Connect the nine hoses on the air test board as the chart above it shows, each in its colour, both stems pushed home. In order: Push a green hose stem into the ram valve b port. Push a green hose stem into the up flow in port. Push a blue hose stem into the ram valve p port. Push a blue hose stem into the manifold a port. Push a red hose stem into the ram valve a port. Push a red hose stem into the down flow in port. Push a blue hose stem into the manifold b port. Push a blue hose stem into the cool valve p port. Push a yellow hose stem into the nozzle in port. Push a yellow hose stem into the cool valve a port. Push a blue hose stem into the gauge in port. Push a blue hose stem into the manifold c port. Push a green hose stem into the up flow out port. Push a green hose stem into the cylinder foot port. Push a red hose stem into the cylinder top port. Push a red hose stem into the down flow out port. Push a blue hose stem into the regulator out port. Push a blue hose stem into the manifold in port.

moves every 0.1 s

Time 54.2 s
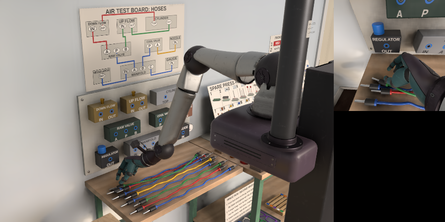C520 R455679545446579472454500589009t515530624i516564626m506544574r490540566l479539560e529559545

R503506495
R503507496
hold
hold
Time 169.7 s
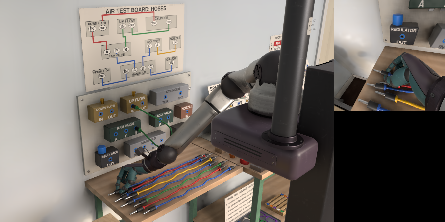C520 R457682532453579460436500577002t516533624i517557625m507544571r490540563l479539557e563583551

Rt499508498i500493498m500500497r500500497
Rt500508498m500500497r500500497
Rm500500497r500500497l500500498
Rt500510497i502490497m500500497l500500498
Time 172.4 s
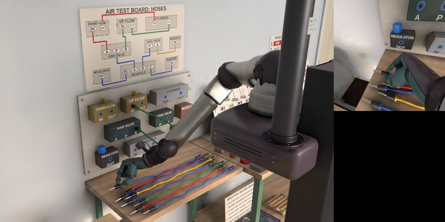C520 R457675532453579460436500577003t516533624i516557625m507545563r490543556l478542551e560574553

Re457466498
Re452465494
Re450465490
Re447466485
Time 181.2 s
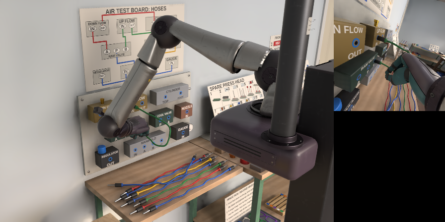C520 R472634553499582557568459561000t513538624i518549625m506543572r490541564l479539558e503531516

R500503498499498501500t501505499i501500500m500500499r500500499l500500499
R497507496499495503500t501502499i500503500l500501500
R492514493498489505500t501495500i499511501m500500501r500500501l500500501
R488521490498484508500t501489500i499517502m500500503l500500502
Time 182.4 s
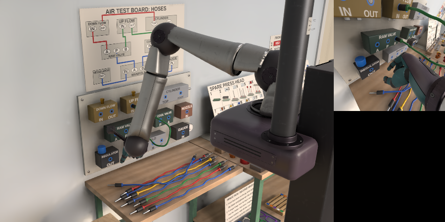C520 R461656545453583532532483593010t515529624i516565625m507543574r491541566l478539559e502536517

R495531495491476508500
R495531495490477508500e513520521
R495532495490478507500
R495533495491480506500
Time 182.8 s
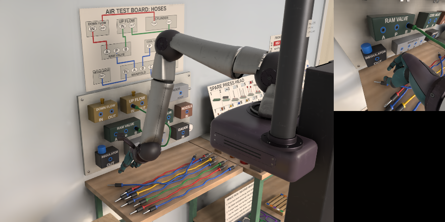C520 R458666543442581510510494599010t515529624i516565625m507543574r491541566l478539559e505542522

R495529496493484505500t500501500
R496524496495489503500
R498515497
hold
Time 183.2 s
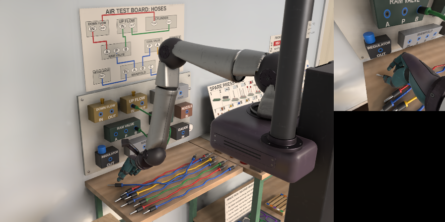C520 R456673541439579499498500600009t515530624i516565625m507543574r491541566l478539559e508549526

hold
hold
hold
R501505501500499501500
R501510501500498501500
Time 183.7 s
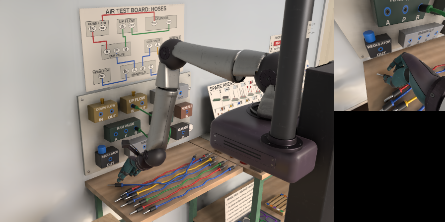C520 R456674541438579498497500600009t515530624i516565625m507543574r491541566l478539559e508550526

R501516501
R501519501500498500500
R501518501
R501515500
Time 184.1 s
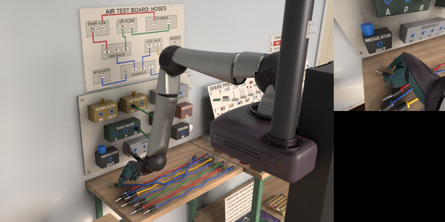C520 R456680542438579497495500600009t515530624i516565625m507543574r491541566l478539559e508555527

hold
hold
hold
R501500500
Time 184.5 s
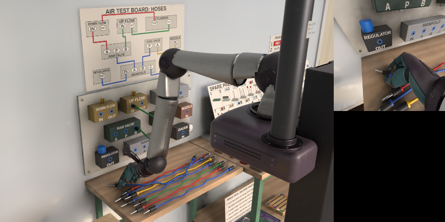C520 R456681541438579497495500600009t515530624i516565625m507543574r491541566l478539559e508557527

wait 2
R501501500
hold
R501502500
Rt499500500
Rt499505499i500496499
Rt500512497i501489497m500500497r500500497l501500498
Rt501519494i503483494
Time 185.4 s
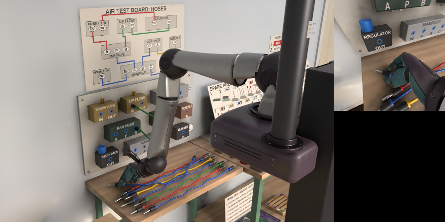C520 R456682541438579497495500600004t517533624i516561624m507543573r491541566l479539559e508558527

Rt500515495i502487495m500500497l501500497
Rt499506498i501494498m500500497r499500497
Rt499503499i500497499m500500497l501500498
Rt499509497i501491497m500500497r500500497l500500498
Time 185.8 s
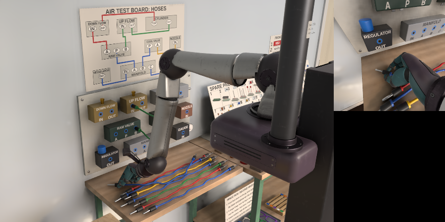C520 R456682542438579497495500600002t517535623i516560624m507544569r490540561l479539556e508558527

Rt500514495i502486495m500500497r500500497l500500498
Rm500500497l500500498
Rm500500497r500501497l500501498
Rt500514495m500500497l500501498
Rr500501498
Rm500501498r500501498l500501499
hold
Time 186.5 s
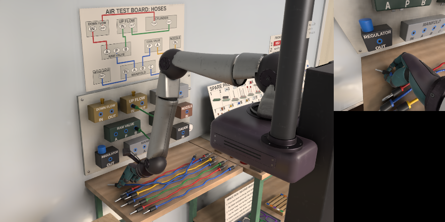C520 R456682542438579497495500600002t517535623i516559624m507544563r490542557l478541552e508558526

R502499500
R502497499i502486495r499501499l500501499
R502493499
R502487499t499509498i501491498
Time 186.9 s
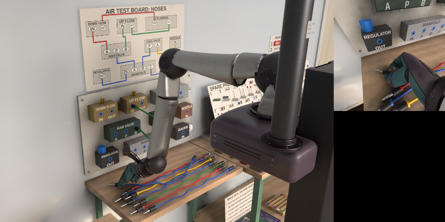C520 R456682541439579497495500600002t517535623i516560624m507545563r490543556l478542551e508558527

R502483499t499504499i501496499r500501500
R503483498
R503486498
R502491499t500506498i500493498
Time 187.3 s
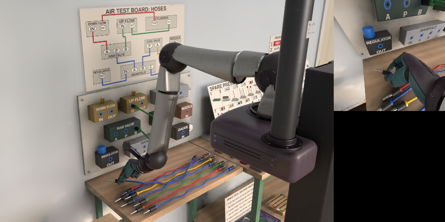C520 R456677541439579497495500600003t516535624i516560624m507545563r490543556l478542551e508553527

hold
hold
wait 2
R503494497500498502500
R504488493500496503500
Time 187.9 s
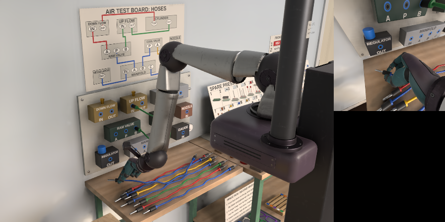C520 R456676541438579497495500600003t516535624i516560625m507545563r490543556l478542551e508552527

R507476486499492506500
R508465479499488509500
R510453474498484513500
R510446471497482515500t501508498i501492498
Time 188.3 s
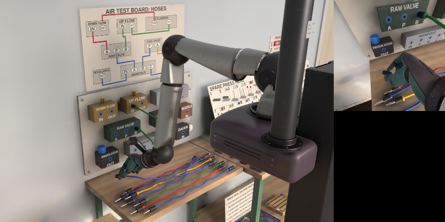C520 R458667535433574490485500599003t516535623i516560625m507545563r490543556l478542551e511546530

R511442472496480516500t502510497i502490497
R510440474495479516500t502512496i502488496
R510441479494478516500t502513496i502487495
R510442485493478516500t502515495i502485494e534465517
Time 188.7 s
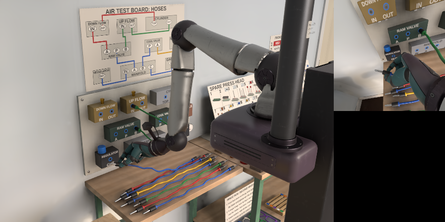C520 R461649527426562472465500593002t516535623i516560625m507545563r490543556l478542551e519535536

R510445493492478516500t502516495i503484494e536468517
R510449501492478516500e536473516
R510458508492479514500
R511469513492482512500
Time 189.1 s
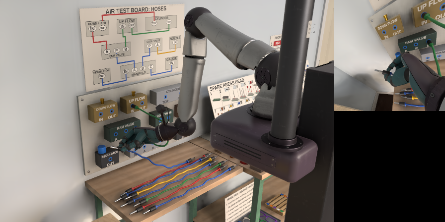C520 R463632525426546451445500583001t516536624i517559625m507545563r490543556l478542551e530526541

R510486511495489509500
R508499506498498506500t502513495i501487495
R503511500503508502500t502511496i501489496
R498517497506516500500t501505498i500494498
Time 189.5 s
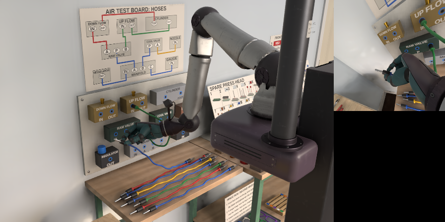C520 R465629527426539444439498579002t517535624i516559625m507545563r490543556l478542551e535527544

R495520497508521498500
R495519499509524496500
R497517501509525495500
R498514502509525494500t501507498i501493498
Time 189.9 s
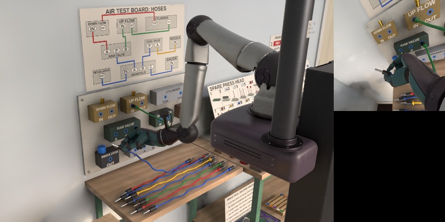C520 R463635528417545466459492591003t517535624i516560625m507545563r490543556l478542551e530534543

R500511503508525494500t501509498i501491498
R500509504508525493500t501511497i502490497
R501507505508525493500t501513496i502488496
R503505506507526492500t501514495i502486494
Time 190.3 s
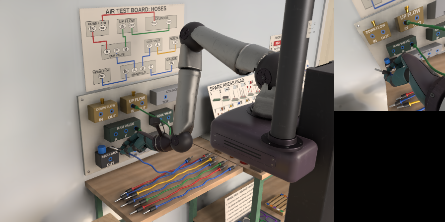C520 R462639530415552492483486598002t517535624i516560625m507545563r490543556l478542551e524539540

R504503507507526492500t501516495i502484494
R505501508506526491500
R505500509506525491500t502516494i503484494
R506498511505525491500
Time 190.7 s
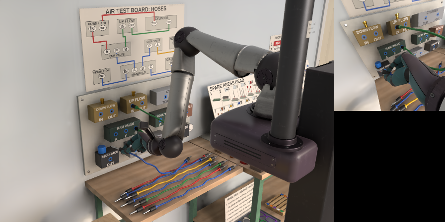C520 R463640534421559519508479598001t517536624i516559625m507545563r490543556l478542551e519542537

R507498511505524491500
R507497511504523492500t500514495i502485494
R507497509503519493500t500508498i501490497
R505497507502514495500t500506498i501492497
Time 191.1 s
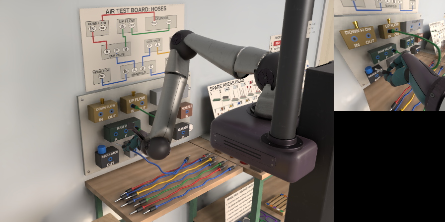C520 R465640538434564539529473592002t517535624i516559625m507545563r490543556l478542551e517544535

R504498505501509496500t500506498i501493498
hold
R502499501i501494498
hold
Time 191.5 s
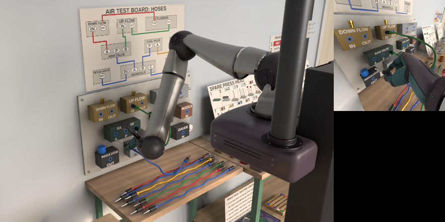C520 R466639540439566545535471589003t517535624i516560625m507545563r490543556l478542551e516545535

hold
hold
R501499500500502499500
R501498501500505498500
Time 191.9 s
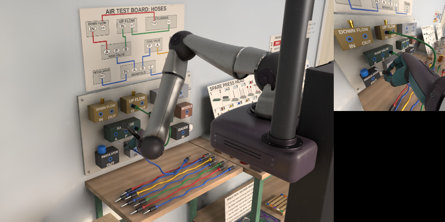C520 R466639540440566545536471589003t517535624i516560625m507545563r490543556l478542551e516545535

R501497502500509495500
R501495504499513491500
R502494505498517489500
R503493507497519487500
